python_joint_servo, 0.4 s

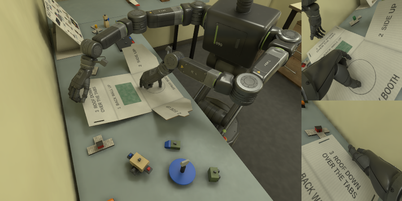R joints 98 36 -88 45 91 -53 9, 741 -331 51, -1 14 -99, 100 3 0, 0, tips 64 96 79, 23 80 104, 5 85 111, -13 78 106, -32 69 91. L joints 92 1 -89 88 62 -58 47, 461 -196 16, -11 -9 -99, -67 74 0, 58, tips 15 3 124, 15 -96 125, 6 -43 74, -10 -40 66, -21 -40 60. Torso joints 180. Base. Camera 998 301 714, -49 -45 -74, -68 74 0
right.servo_j([1.714, 0.632, -1.534, 0.782, 1.590, -0.918, 0.151])
right.gripper.move(0.000)
right.move_thumb(0.064, 0.096, 0.079)
right.move_index(0.023, 0.080, 0.104)
right.move_middle(0.005, 0.085, 0.111)
right.move_ring(-0.013, 0.078, 0.106)
right.move_little(-0.032, 0.069, 0.091)
left.servo_j([1.602, 0.025, -1.547, 1.540, 1.084, -1.017, 0.824])
left.gripper.move(0.058)
left.move_thumb(0.015, 0.003, 0.124)
left.move_index(0.015, -0.096, 0.125)
left.move_middle(0.006, -0.043, 0.074)
left.move_ring(-0.010, -0.040, 0.066)
left.move_little(-0.021, -0.040, 0.060)
torso.move(0.180)
base.move(0.000, 0.000, 0.000)

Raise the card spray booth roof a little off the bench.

right.servo_j([1.791, 0.618, -1.573, 0.754, 1.668, -1.016, 0.135])
right.move_thumb(0.064, 0.095, 0.080)
right.move_middle(0.005, 0.076, 0.109)
right.move_ring(-0.013, 0.079, 0.106)
left.servo_j([1.598, 0.031, -1.576, 1.548, 1.065, -0.989, 0.842])
left.gripper.move(0.054)
left.move_thumb(0.014, -0.001, 0.125)
left.move_index(0.015, -0.096, 0.126)
left.move_little(-0.021, -0.039, 0.060)
torso.move(0.178)
